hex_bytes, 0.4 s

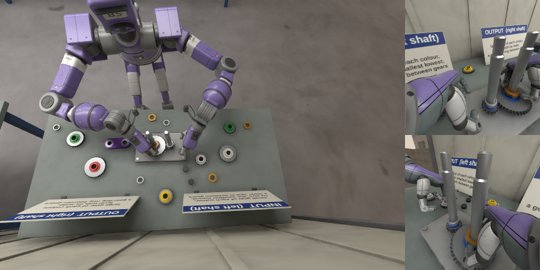R -175 897 282, 44 88 21, 42 0 -91, 26, tips 18 18 107, 16 74 108, 6 45 63, -10 43 55. L -56 873 278, -49 87 4, 9 0 100, 27, tips 16 -18 106, 16 -76 107, 6 -44 74, -10 -40 66. Base. Camera 944, 6 93 35, 100 -6 0

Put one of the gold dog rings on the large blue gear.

66A7FF5F8800800800A107E47B58357E585D8358007E685B8007F783A800800800800800800B8D800800800800800800800800800800800800800800800
